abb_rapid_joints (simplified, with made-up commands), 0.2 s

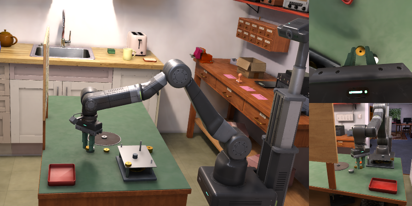R joints -3 51 52 0 77 -45, 705 -36 58, -1 0 -100, 74 -67 -1, 24. Torso joints 410. Base. Camera 733 1509 798, -18 -93 -32, -98 15 10
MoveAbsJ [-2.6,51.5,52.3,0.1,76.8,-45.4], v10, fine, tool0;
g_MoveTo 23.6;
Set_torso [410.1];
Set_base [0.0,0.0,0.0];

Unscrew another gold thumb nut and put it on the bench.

MoveAbsJ [-1.0,56.3,46.4,0.0,77.3,-29.6], v300, fine, tool0;
g_MoveTo 9.8;
Set_base [-0.2,0.0,0.0];
